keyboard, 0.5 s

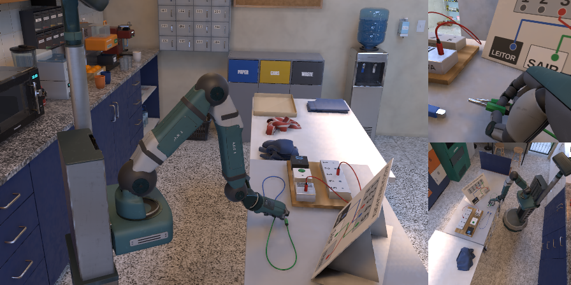R 233 826 1320, 21 81 54, 95 -4 -30, 1, tips 18 34 107, 19 55 108, 6 44 66. Base. Camera 855, 0 38 93, 100 -1 0

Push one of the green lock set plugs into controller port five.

> d12 r88 w10 k13 q12 l7 x1 thumb 0 -1 0 middle 0 1 -3
